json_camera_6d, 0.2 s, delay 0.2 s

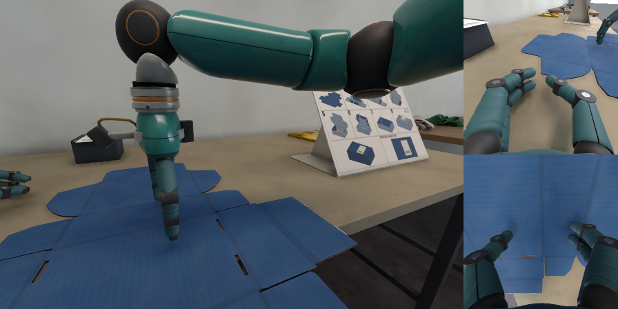R -101 82 298, 0 96 28, -40 -26 88, 92, tips 0 -55 145, 12 54 146, -12 54 147. L -414 63 366, 72 10 68, 65 24 -72, 15, tips 0 17 145, 12 -16 147, -12 -16 147. Base. Head -22 17. Camera 981, 0 -96 -29
{"right": {"position": [-0.101, 0.082, 0.298], "rotation": [-0.917, 0.111, -0.383, -0.399, -0.261, 0.879], "gripper": 0.092, "thumb": [0.000, -0.055, 0.145], "index": [0.012, 0.054, 0.146], "middle": [-0.012, 0.054, 0.147]}, "left": {"position": [-0.414, 0.063, 0.366], "rotation": [0.236, -0.966, -0.106, 0.650, 0.238, -0.722], "gripper": 0.015, "thumb": [0.000, 0.017, 0.145], "index": [0.012, -0.016, 0.147], "middle": [-0.012, -0.016, 0.147]}, "base": [0.000, 0.000, 0.000], "head": [-0.392, 0.293]}

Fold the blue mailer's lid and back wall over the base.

{"right": {"position": [-0.100, 0.081, 0.295], "rotation": [-0.916, 0.111, -0.386, -0.402, -0.266, 0.876], "gripper": 0.092, "thumb": [0.000, -0.055, 0.145], "index": [0.012, 0.055, 0.147], "middle": [-0.012, 0.054, 0.147]}, "left": {"position": [-0.413, 0.061, 0.363], "rotation": [0.238, -0.965, -0.109, 0.650, 0.241, -0.720], "gripper": 0.016, "thumb": [0.000, 0.017, 0.146], "index": [0.012, -0.016, 0.147], "middle": [-0.012, -0.016, 0.147]}, "base": [-0.069, -0.007, -0.011], "head": [-0.392, 0.293]}
